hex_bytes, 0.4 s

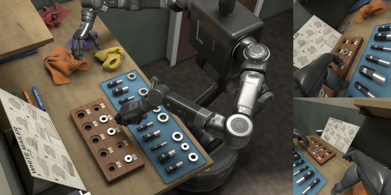R -223 1058 1159, 25 89 -38, -63 -15 -76, 96, tips 15 -12 123, 21 106 124, 4 106 125, -13 107 122, -28 104 102. L -34 1150 846, -3 100 -1, 100 3 -4, 50, tips 15 -14 124, 24 -80 125, 6 -80 125, -10 -40 65, -21 -40 59. Base. Camera 1227, 2 76 65, 100 -3 0

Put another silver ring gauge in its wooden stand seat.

80380280180080080000080080080080080080080080080080080080080080080067ED257ED7FD80283079D800800800800800800800800800800800800800800800800800800
